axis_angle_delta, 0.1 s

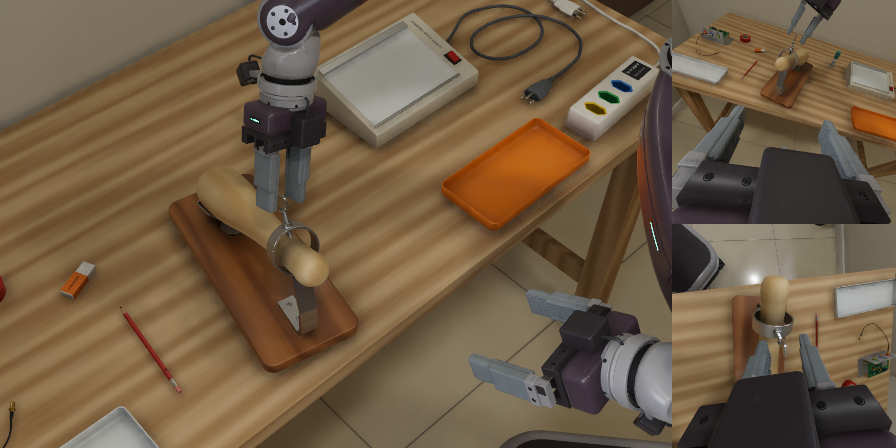R 579 -10 249, 4 39 -92, 61 72 33, 38. L 303 198 290, 73 -51 -44, -56 -83 3, 94. Camera 416 762 1083, 8 -66 -75, -99 -11 -1

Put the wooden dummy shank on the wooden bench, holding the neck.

right position: -0.2 -1.7 1.6; rotation: -0.67 -0.49 -0.56 4.6; gripper: 4.0
left position: 0.0 0.0 0.0; rotation: 0.58 -0.81 -0.09 0.1
